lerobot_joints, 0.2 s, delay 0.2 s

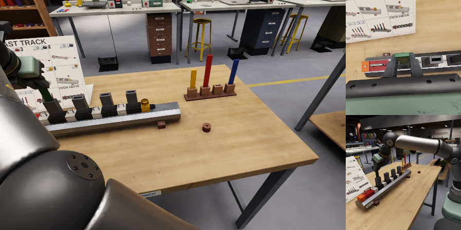R joints -80 40 -60 54 15 69 34, 533 465 1059, 61 2 -79, 3 -100 0, 23. Torso joints 309. Base. Head -10 41. Camera 16 136 1329, 74 -13 -66, -17 -99 0
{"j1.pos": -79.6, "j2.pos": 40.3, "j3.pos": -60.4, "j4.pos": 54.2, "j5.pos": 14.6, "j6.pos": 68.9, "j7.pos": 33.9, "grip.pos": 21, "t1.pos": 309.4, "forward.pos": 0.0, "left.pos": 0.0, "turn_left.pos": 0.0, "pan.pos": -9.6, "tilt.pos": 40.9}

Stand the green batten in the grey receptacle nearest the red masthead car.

{"j1.pos": -80.5, "j2.pos": 40.4, "j3.pos": -60.6, "j4.pos": 56.2, "j5.pos": 14.3, "j6.pos": 67.4, "j7.pos": 34.6, "grip.pos": 0, "t1.pos": 309.4, "forward.pos": 0.0, "left.pos": 0.0, "turn_left.pos": 0.0, "pan.pos": -9.6, "tilt.pos": 40.9}
